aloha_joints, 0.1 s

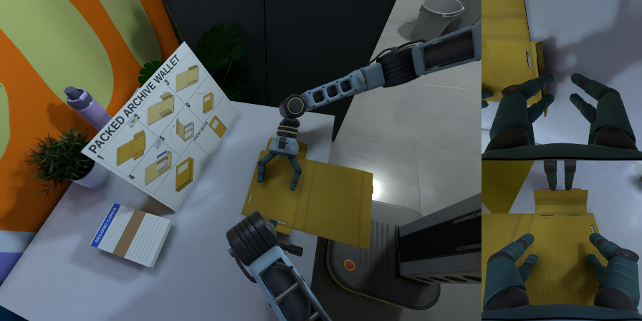R joints 37 23 -50 74 96 -58 17, 498 25 30, 0 85 -52, 100 0 0, 80, tips 19 -48 131, 19 48 131, -19 48 131, -19 -48 131. L joints 52 44 -59 91 69 -88 -51, 497 203 44, 0 -14 -99, 1 99 -14, 24, tips 18 21 131, 19 -20 130, -19 -20 130, -19 21 131. Torso joints 645. Base. Camera 451 286 644, 25 -43 -87, -95 -29 -13
[0.900, 0.759, -1.030, 1.595, 1.209, -1.532, -0.883, 0.22, 0.018, 0.021, 0.131, 0.019, -0.020, 0.130, -0.019, -0.020, 0.130, -0.019, 0.021, 0.131, 0.641, 0.400, -0.878, 1.296, 1.677, -1.014, 0.298, 0.72, 0.019, -0.048, 0.131, 0.019, 0.048, 0.131, -0.019, 0.048, 0.131, -0.019, -0.048, 0.131, 0.645, 0.000, 0.000, 0.000]

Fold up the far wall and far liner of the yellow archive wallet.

[0.930, 0.685, -1.063, 1.587, 1.162, -1.572, -0.815, 0.24, 0.018, 0.021, 0.131, 0.019, -0.022, 0.131, -0.019, -0.022, 0.131, -0.019, 0.021, 0.131, 0.633, 0.393, -0.883, 1.282, 1.670, -1.004, 0.285, 0.72, 0.019, -0.048, 0.131, 0.019, 0.048, 0.131, -0.019, 0.048, 0.131, -0.019, -0.047, 0.132, 0.644, 0.000, 0.000, 0.000]
